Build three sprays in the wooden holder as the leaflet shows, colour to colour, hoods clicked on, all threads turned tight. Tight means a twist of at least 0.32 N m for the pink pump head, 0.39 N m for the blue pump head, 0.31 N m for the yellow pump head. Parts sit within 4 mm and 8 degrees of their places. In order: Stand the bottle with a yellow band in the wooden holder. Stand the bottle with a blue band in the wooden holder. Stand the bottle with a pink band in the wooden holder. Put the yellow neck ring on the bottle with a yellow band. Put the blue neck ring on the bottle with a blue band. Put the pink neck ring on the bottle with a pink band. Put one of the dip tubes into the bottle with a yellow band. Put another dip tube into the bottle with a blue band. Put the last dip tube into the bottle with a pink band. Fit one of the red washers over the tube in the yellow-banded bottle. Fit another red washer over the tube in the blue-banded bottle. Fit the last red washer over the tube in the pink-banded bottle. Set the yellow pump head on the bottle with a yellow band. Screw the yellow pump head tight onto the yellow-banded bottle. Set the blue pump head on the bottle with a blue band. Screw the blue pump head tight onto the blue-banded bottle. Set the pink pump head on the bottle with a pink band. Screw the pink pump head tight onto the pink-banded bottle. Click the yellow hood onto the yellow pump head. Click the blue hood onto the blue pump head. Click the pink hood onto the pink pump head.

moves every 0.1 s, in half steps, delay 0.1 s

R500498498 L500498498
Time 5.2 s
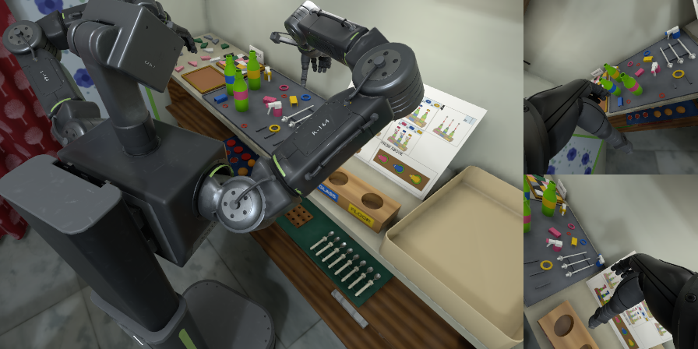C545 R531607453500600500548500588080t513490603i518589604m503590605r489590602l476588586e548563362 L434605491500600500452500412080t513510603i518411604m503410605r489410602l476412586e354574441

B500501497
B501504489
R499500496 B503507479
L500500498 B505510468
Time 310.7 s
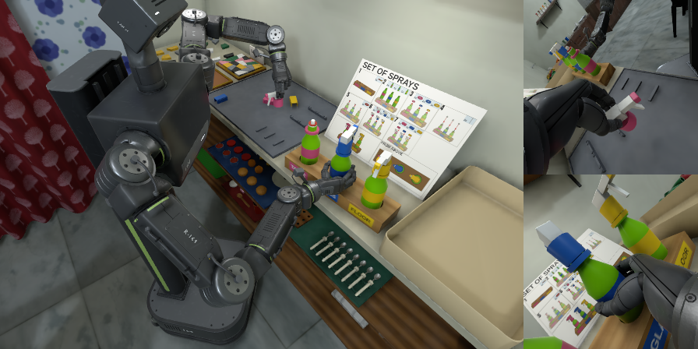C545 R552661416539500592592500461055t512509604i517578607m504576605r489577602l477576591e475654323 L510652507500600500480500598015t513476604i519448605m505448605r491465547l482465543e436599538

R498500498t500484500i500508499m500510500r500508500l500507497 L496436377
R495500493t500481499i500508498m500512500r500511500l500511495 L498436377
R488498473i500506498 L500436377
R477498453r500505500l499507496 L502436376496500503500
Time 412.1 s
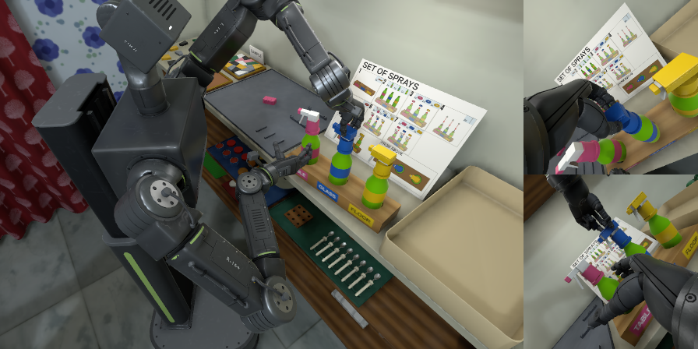C545 R517646424518500598598500482080t513489603i518589604m503589605r490590602l477585587e496659313 L554628417500600500424499435023t512480604i520444605m505444605r491464547l482465542e496555460

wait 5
Lt502475491m500513494
hold
hold
hold
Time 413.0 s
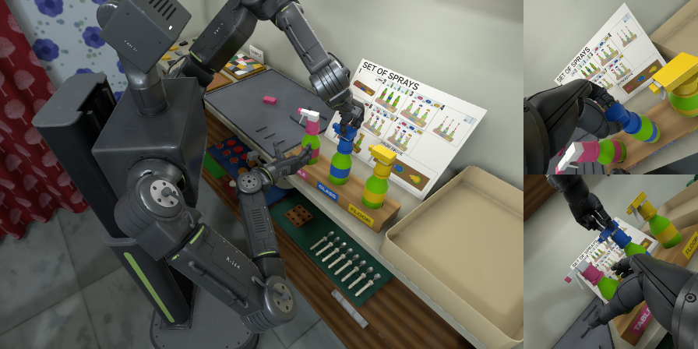C545 R517646424518500598598500482080t513489603i518589604m503589605r490590602l477585587e496659313 L554628416499600500424499435023t512480604i520444605m505444605r491464547l482465542e496555460

hold
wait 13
L498500502500496500500e498494488
L500500502500492500500e497490482
L500500502e495488481
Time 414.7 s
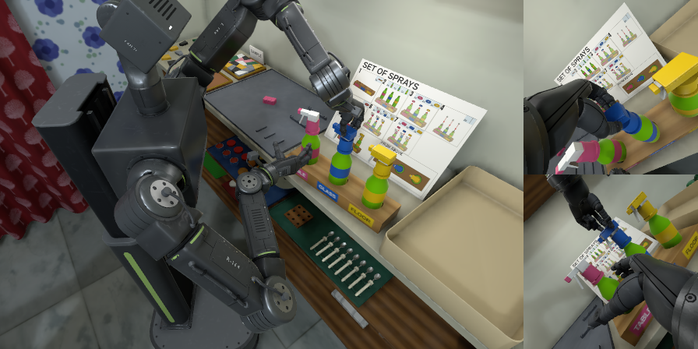C545 R517646424518500598598500482080t513489603i518589604m503589605r490590602l477585587e496659313 L554628417499600500425499434023t512480604i520444605m505444605r491464547l482465542e496554458

Le496490484
L498504500
L496506501
L496506501
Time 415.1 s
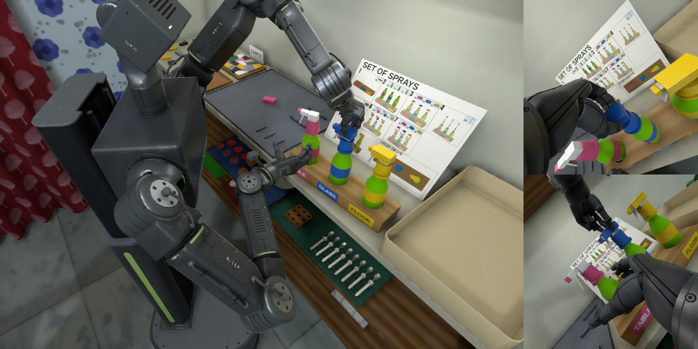C545 R517646424518500598598500482080t513489603i518589604m503589605r490590602l477585587e496659313 L554629417499600500426499433023t512480604i520444605m505444605r491464547l482465542e496553456

hold
hold
hold
hold
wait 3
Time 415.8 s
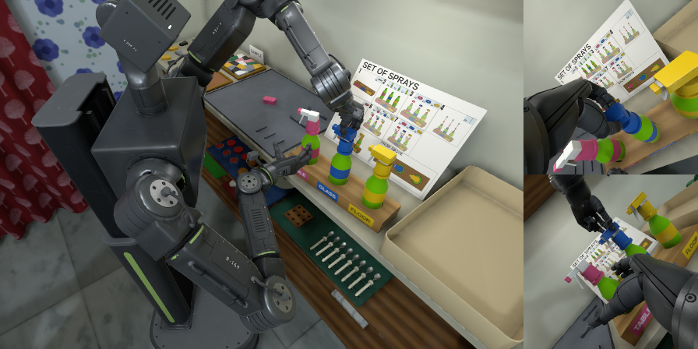C545 R517646424518500598598500482080t513489603i518589604m503589605r490590602l477585587e496659313 L554629417499600500426499433023t512480604i520444605m506444605r491464547l482465542e496553456

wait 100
Lt503475492i498513496m500514494
hold
hold
hold
hold
hold
hold
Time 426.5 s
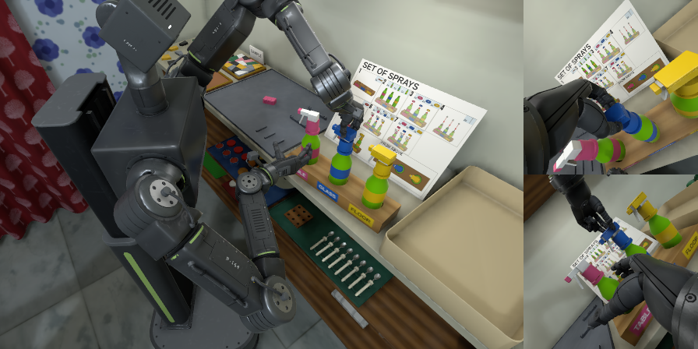C545 R517646424518500598598500482080t513489603i518589604m503589605r490590602l477585587e496659313 L554629417499600500426499433023t512480604i520445605m507445605r491464547l482465542e496553456

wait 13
Lt504474491i498511496m498513494
hold
hold
hold
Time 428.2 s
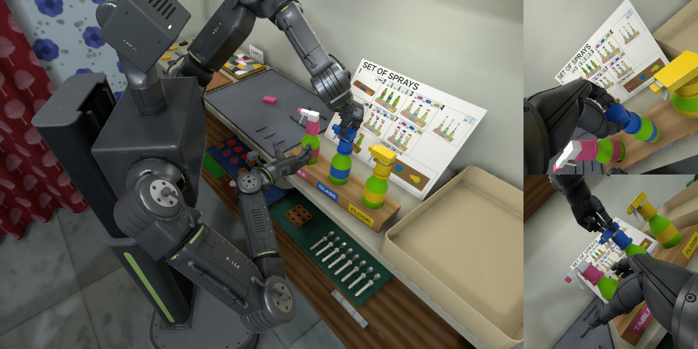C545 R517646424518500598598500482080t513489603i518589604m503589605r490590602l477585587e496659313 L554629417499600500426499433023t512480604i519445605m505445605r491464547l482465542e496553456

hold
hold
hold
hold
hold
